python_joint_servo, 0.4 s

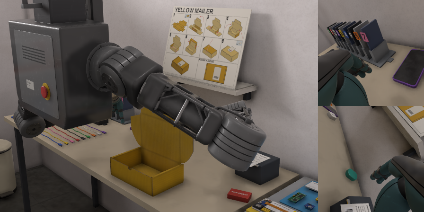R joints 24 68 -45 120 46 -29 -1, 520 -229 915, 42 1 -91, 59 75 29, 96, tips 15 -12 123, 23 105 125, 6 106 125, -10 41 66. L joints -7 27 0 120 -12 -86 75, 473 418 864, 24 2 -97, -44 -89 -13, 96, tips 15 12 123, 24 -106 124, 6 -106 125, -10 -40 67. Torso joints 364. Base. Camera -525 -1048 1440, 62 73 -29, 76 -65 -1
right.servo_j([0.415, 1.191, -0.784, 2.092, 0.796, -0.510, -0.012])
right.gripper.move(0.096)
right.move_thumb(0.015, -0.012, 0.123)
right.move_index(0.023, 0.105, 0.125)
right.move_middle(0.006, 0.106, 0.125)
right.move_ring(-0.010, 0.041, 0.066)
left.servo_j([-0.129, 0.469, 0.003, 2.093, -0.203, -1.506, 1.302])
left.gripper.move(0.096)
left.move_thumb(0.015, 0.012, 0.123)
left.move_index(0.024, -0.106, 0.124)
left.move_middle(0.006, -0.106, 0.125)
left.move_ring(-0.010, -0.040, 0.067)
torso.move(0.364)
base.move(0.000, 0.000, 0.000)

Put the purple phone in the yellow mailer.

right.servo_j([0.471, 1.174, -0.831, 2.079, 1.022, -0.594, -0.240])
right.move_index(0.023, 0.106, 0.124)
right.move_middle(0.006, 0.105, 0.126)
left.servo_j([-0.130, 0.468, 0.002, 2.092, -0.204, -1.503, 1.304])
left.move_index(0.024, -0.106, 0.125)
torso.move(0.365)
